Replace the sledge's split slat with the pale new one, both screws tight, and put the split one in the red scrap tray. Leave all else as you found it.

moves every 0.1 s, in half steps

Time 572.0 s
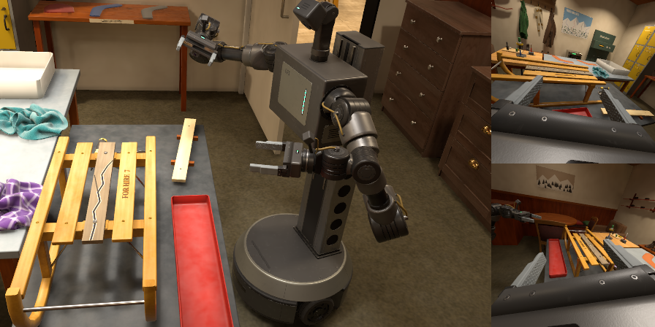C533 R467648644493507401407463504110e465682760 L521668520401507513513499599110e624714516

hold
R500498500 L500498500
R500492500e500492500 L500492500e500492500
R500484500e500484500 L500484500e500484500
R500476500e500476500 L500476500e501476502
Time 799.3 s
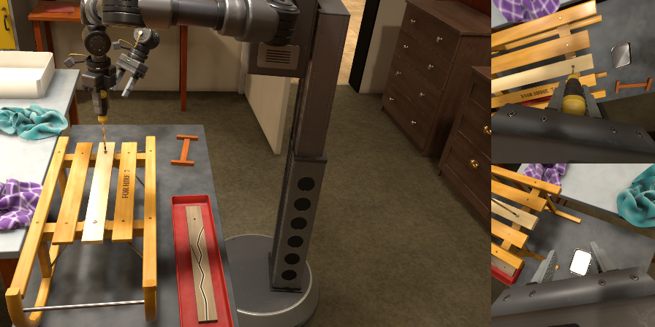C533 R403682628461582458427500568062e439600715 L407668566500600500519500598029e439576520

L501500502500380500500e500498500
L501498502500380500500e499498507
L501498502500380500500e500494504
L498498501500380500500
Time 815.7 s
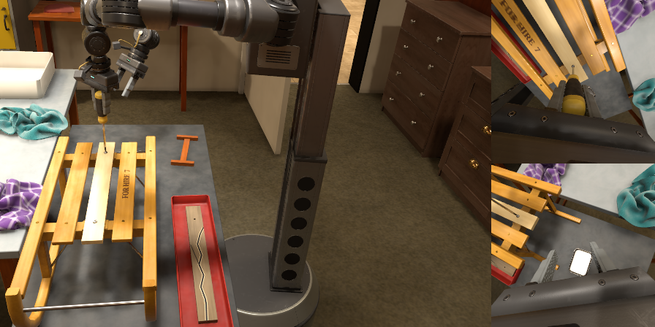C533 R403682628461582458427500568062e439600715 L407669566500600500411500546029e439576521

L500500500500378500500e500502500
L498500501500378500500e500496500
L498500501500380500500
L500498500500380500500e500498500
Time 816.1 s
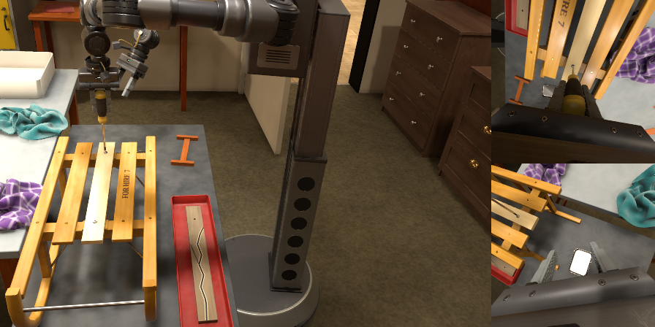C533 R403682628461582458427500568062e439600715 L407669567500600500408500462029e439576521

L502500499500380500500e501498497
L499498498500380500500e500494504
L500498500500380500500e501498497
L500500500500388500500
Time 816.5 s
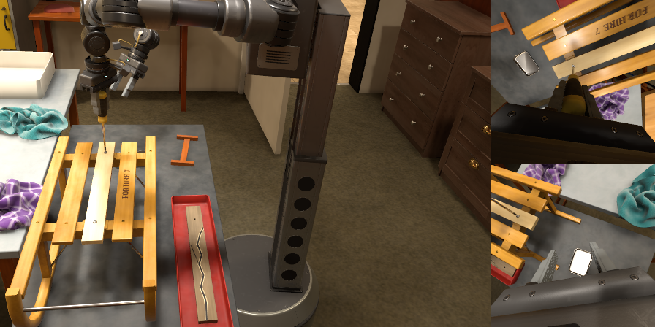C533 R403682628461582458427500568062e439600715 L407669566500600500468500405029e439576521

L502506499500428500500
L501512497500478500500
L500510500501544502500e499494507
L501506502500592500500e499480512
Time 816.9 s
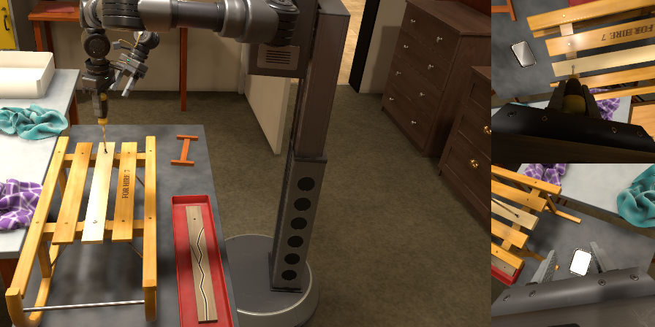C533 R403682628461582458427500568062e439600715 L407670566500600500468500405029e439578521

L501504502500616500500
L501504502500622500500
L500504500500622500500
L500504500500622500500
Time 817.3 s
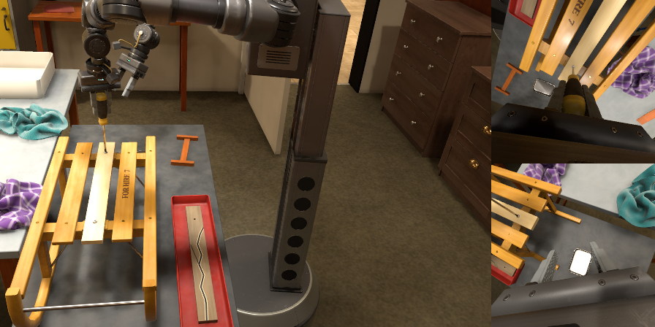C533 R403682628461582458427500568062e439601715 L407670566500600500408500461029e439573522

L500504500500624500500
L501504502500624500500
L501504502500622500500e499478513
L501504502500622500500
